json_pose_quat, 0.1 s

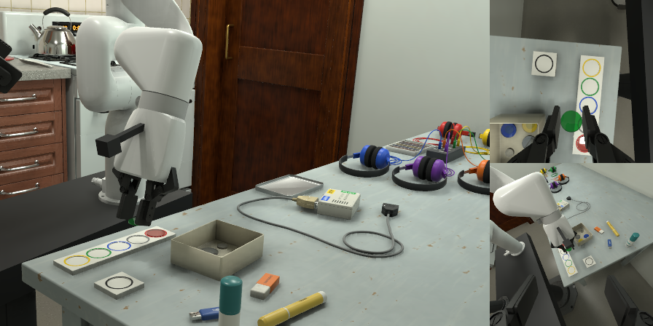R 338 -200 1110, 30 73 -62, 83 -51 -21, 89. L 382 -2 884, -2 -34 -94, -100 6 0, 31. Camera 930 -639 1187, -47 84 -26, 86 50 6
{"right": {"position": [0.338, -0.200, 1.110], "rotation": [0.292, -0.806, -0.397, -0.328], "gripper": 0.089}, "left": {"position": [0.382, -0.002, 0.884], "rotation": [0.125, 0.674, -0.719, 0.117], "gripper": 0.031}}

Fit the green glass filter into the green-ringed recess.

{"right": {"position": [0.337, -0.200, 1.110]}, "left": {"position": [0.352, -0.035, 0.878], "rotation": [0.125, 0.674, -0.719, 0.119], "gripper": 0.027}}
